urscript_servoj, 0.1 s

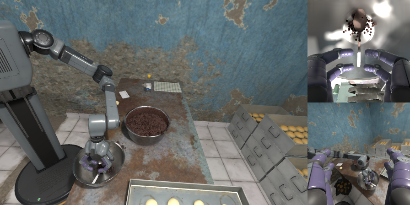R joints 33 28 -2 108 114 -83 61, 616 -74 585, -1 100 -7, 98 -1 -22, 151, tips 22 -87 176, 22 87 176, -22 87 176, -22 -87 176. L joints 36 47 -49 86 -116 69 64, 641 190 100, 18 -22 -96, 78 62 0, 26, tips 22 23 156, 22 -22 156, -22 -22 156, -22 23 156. Torso joints 769. Camera 1092 71 827, -55 61 -57, 70 71 8
servoj([0.5756, 0.4801, -0.0353, 1.8889, 1.9819, -1.4537, 1.0688]) # right
rq_move(0) # right
set_thumb([0.022, -0.087, 0.176]) # right
set_index([0.022, 0.087, 0.176]) # right
set_middle([-0.022, 0.087, 0.176]) # right
set_ring([-0.022, -0.087, 0.176]) # right
servoj([0.6295, 0.8278, -0.8514, 1.5007, -2.0232, 1.2094, 1.1200]) # left
rq_move(211) # left
set_thumb([0.022, 0.023, 0.156]) # left
set_index([0.022, -0.022, 0.156]) # left
set_middle([-0.022, -0.022, 0.156]) # left
set_ring([-0.022, 0.023, 0.156]) # left
set_torso([0.769])

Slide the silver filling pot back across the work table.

servoj([0.5752, 0.4803, -0.0354, 1.8906, 1.9813, -1.4532, 1.0697]) # right
servoj([0.6197, 0.9029, -0.8141, 1.5980, -1.9699, 1.2313, 1.1387]) # left
set_thumb([0.022, 0.023, 0.157]) # left
set_index([0.022, -0.023, 0.156]) # left
set_middle([-0.022, -0.023, 0.156]) # left
